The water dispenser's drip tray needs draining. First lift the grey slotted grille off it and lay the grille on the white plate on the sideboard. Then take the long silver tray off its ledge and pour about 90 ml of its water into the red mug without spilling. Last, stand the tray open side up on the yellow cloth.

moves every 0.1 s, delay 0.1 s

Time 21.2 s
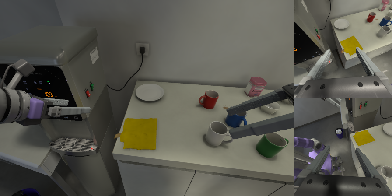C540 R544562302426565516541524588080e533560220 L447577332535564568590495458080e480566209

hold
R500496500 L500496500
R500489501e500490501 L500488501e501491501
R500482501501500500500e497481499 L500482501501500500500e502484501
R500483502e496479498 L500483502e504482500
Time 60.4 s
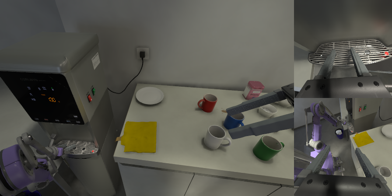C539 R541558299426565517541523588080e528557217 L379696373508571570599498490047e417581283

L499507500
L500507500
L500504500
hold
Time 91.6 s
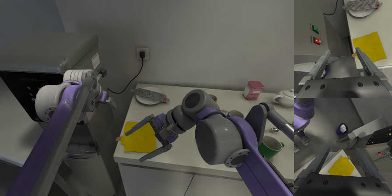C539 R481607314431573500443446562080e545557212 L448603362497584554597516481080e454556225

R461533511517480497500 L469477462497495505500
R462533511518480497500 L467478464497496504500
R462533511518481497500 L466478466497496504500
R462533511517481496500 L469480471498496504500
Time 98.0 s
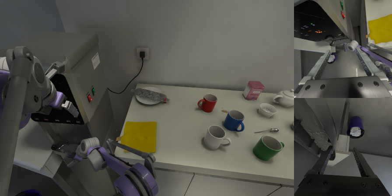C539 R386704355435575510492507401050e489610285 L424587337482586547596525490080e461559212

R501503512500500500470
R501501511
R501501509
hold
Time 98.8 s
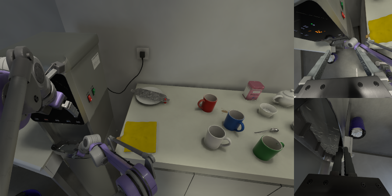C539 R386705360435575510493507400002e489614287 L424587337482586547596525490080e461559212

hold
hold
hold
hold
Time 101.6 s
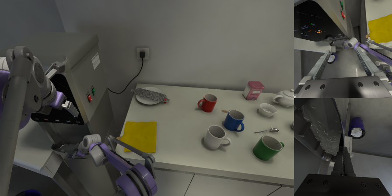C539 R386705361435575510493507400002e489614287 L424587337482586547596525490080e461559212

hold
hold
hold
hold
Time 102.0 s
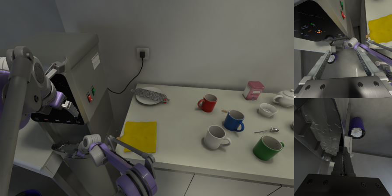C539 R386705361435575510493507400002e489614287 L424587337482586547596525490080e461559212

hold
hold
hold
hold
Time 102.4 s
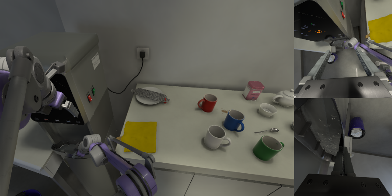C539 R386705361435575510493507400002e489614287 L424587337482586547596525490080e461559212

hold
hold
hold
hold
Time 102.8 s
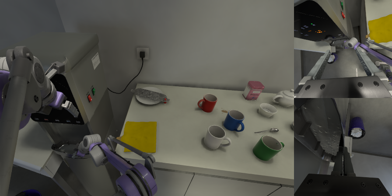C539 R386705361435575510493507400002e489614287 L424587337482586547596525490080e461559212

hold
hold
hold
hold
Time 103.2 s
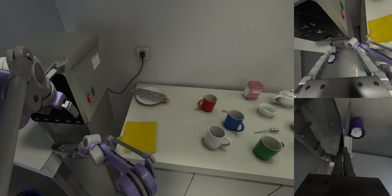C539 R386705361435575510493507400002e489614287 L424587337482586547596525490080e461559212

hold
hold
hold
hold
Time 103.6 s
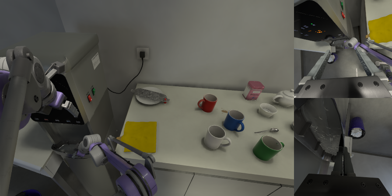C539 R386705361435575510493507400002e489614287 L424587337482586547596525490080e461559212

hold
hold
hold
hold
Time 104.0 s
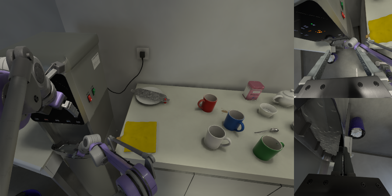C539 R386705361435575510493507400002e489614287 L424587337482586547596525490080e461559212

hold
hold
hold
hold
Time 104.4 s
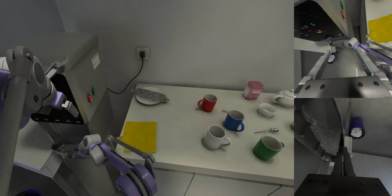C539 R386705361435575510493507400002e489614287 L424587337482586547596525490080e461559212

hold
R500499500
R500498499
R500497498
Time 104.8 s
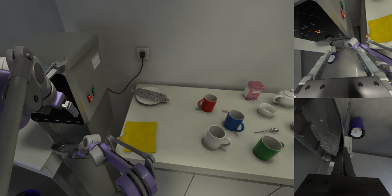C539 R386705360435575510493506400002e489614287 L424587337482586547596525490080e461559212

R499496495
R499495493
R499495490
R499495487
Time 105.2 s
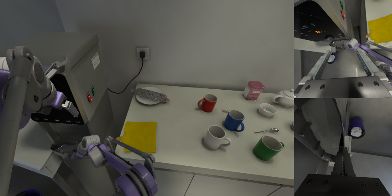C539 R386703357435575510492506401002e489610285 L424587337482586547596525490080e461559212

R500496484
R500496481
R500495478
R501493476
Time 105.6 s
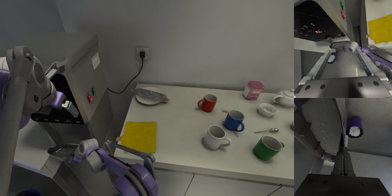C539 R385702349435575510492507401002e489604282 L424587337482586547596525490080e461559212

R505489476
R508484477501501501500
R511480479
R514476481500501501500
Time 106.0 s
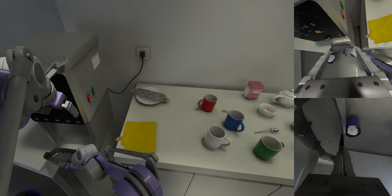C539 R389695339435575512491507401002e492593276 L424587337483586547596525490080e461559212

R516472484500502502500
R518469487501503502500
R520467489501503502500
R520467490500503503500
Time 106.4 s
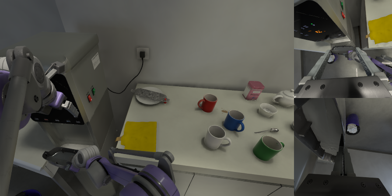C539 R397682332433573515486507401002e500580269 L424587337483586547596525490080e461559212

R521468491500503503500
R522468491501503502500
R523468492501503502500
R524468493501503503500
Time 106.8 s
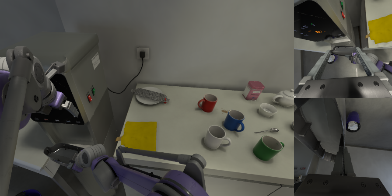C539 R408666328431570519481507402002e511569261 L424587337483586547596525490080e461559212

R525469493501503503500
R525471494501503502500
R526472496501503502500
R529473497501503503500
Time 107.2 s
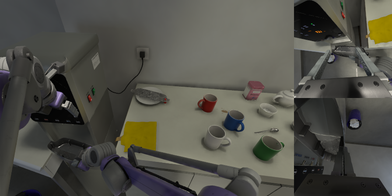C539 R418655326430568522477507403002e523562251 L424587337483586547596525490080e461559212

R531474498501503503500
R532476500501503503500
R532479502501504503500
R534481504502504503500
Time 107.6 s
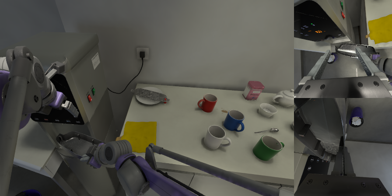C539 R434643326428564527470507405002e535557240 L424587337483586547596525490080e461559212

R535482507502504503500
R535484509501504503500
R535486511501504502500
R535488514501504502500
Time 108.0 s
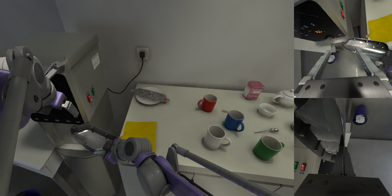C539 R450636330427560533464508407002e542556231 L424587337483586547596525490080e461559212

R535489517501505502500
R535490518501505502500
R534491520501505501500
R533492522501505501500
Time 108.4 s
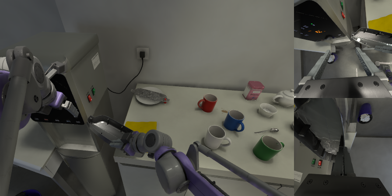C539 R463632337428558538458507409002e543556226 L424587337483586547596525490080e461559212

R532492524501505501500
R531493525501506500500
R531494525500506500500
R531494526500505500500
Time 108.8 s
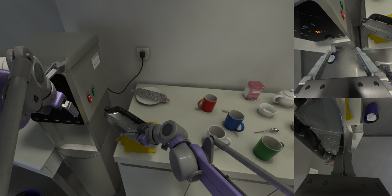C539 R477629348430557544451507413002e542556227 L424587337483586547596525490080e461559212

R531494527501505500500
R530494527501506500500
R530495527501506500500
R529495528501505500500
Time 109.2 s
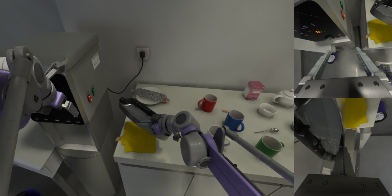C539 R493627361434556550443507418002e541556233 L424587337483586547596525490080e461559212

R529495528501505500500
R529495529500506500500
R529496529500506500500
R529496528501505500500
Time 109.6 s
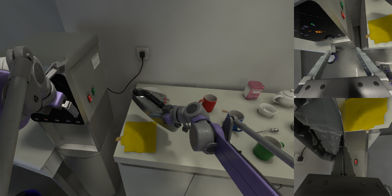C539 R504625373438556555438507422002e541557241 L424587337483586547596525490080e461559212

R529496529501505500500
R528495529500505500500
R528495529501505500500
R529496529501505500500
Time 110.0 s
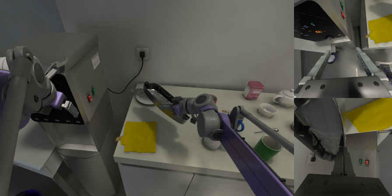C539 R518623387442555560431507428002e543559250 L424587337483586547596525490080e461559212

R529496529501506500500
R528496529501506500500
R527496529500505500500
R528496529500505500500
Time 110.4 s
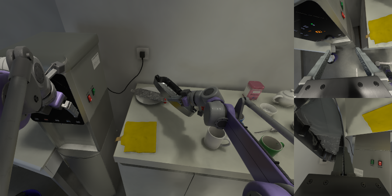C539 R531621400447554565426507433002e546563259 L424587337483586547596525490080e461559212

R528496530501505500500
R528496530501505500500
R528496529501505500500
R528496529501505500500
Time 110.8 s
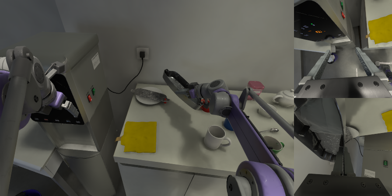C539 R542620412451554569422507438002e550569269 L424587337482586547596525490080e461559212

R527496528500505500500
R527496527500505500500
R526496526501504500500
R523497525501504500500
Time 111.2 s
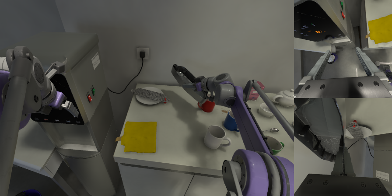C539 R554619424455553572418507443002e555577279 L424587337482586547596525490080e461559212

R521497523501504500500
R520497521501504500500
R517499518
R514501516500502500500
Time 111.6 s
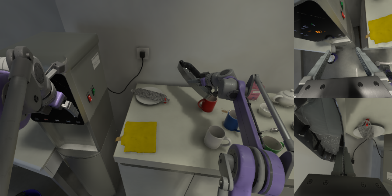C539 R563618435458553574415507448002e559587288 L424587337482586547596525490080e461559212

R511502514500502500500
R508503512501502499500
R505504509
R503504506
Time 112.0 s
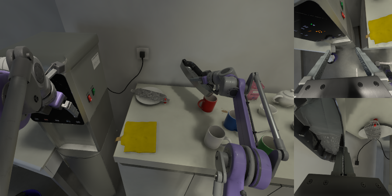C539 R566620439460552575414507450002e561595293 L424587337482586547596525490080e461559212

R502504504
R501503503
R501501502
R500500501
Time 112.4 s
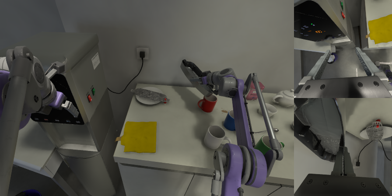C539 R567621441460552575414507450002e562598295 L424587337482586547596525490080e461559212

R500500500
hold
hold
hold
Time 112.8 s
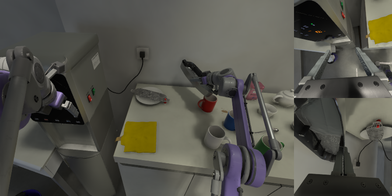C539 R567621441460552575414507450002e562598295 L424587337482586547596525490080e461559212

hold
hold
hold
hold
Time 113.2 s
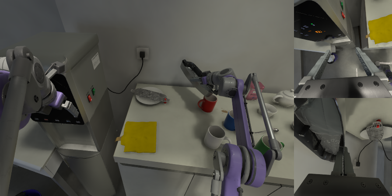C539 R567621441460552575414507450002e562598295 L424587337482586547596525490080e461559212

hold
hold
hold
hold
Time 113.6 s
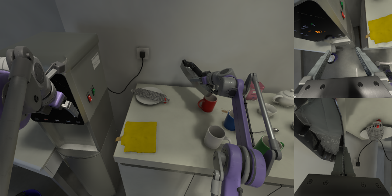C539 R567621441460552575414507450002e562598295 L424587337482586547596525490080e461559212

hold
hold
hold
hold
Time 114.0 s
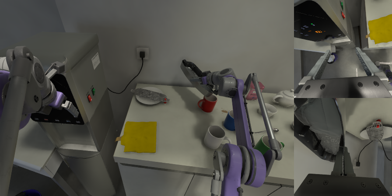C539 R567621441460552575414507450002e562598295 L424587337482586547596525490080e461559212

hold
hold
hold
hold
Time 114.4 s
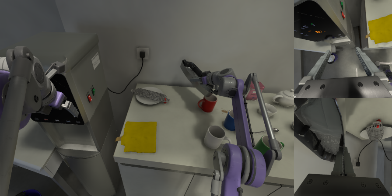C539 R567621441460552575414507450002e562598295 L424587337482586547596525490080e461559212

hold
hold
hold
hold
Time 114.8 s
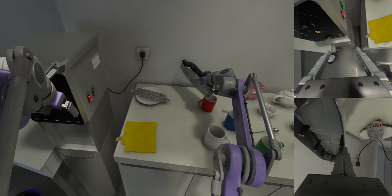C539 R567621441460552575414507450002e562598295 L424587337482586547596525490080e461559212

hold
hold
hold
hold
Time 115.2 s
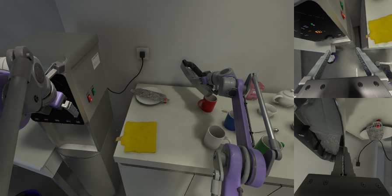C539 R567621441460552575414507450002e562598295 L424587337482586547596525490080e461559212

hold
hold
hold
hold
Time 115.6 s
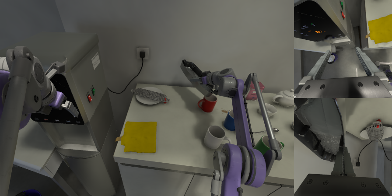C539 R567621441460552575414507450002e562598295 L424587337482586547596525490080e461559212

hold
hold
hold
hold
